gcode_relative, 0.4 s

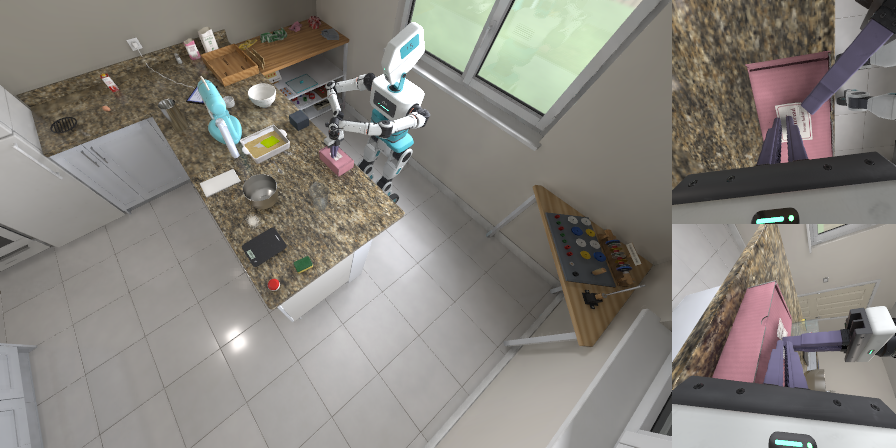R 521 -35 96, 64 71 -29, 42 0 91, 4. L 571 0 87, 0 -1 -100, -100 -1 0, 10. Base. Camera 1341 978 1378, -31 -37 -88, -78 62 1

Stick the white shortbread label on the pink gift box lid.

T1 G91 G1 X0.4 Y-0.2 Z-0.1 A0.0 B0.0 C0.0 S7.0
T2 G91 G1 X0.0 Y0.0 Z0.0 A0.0 B0.0 C0.0 S9.9
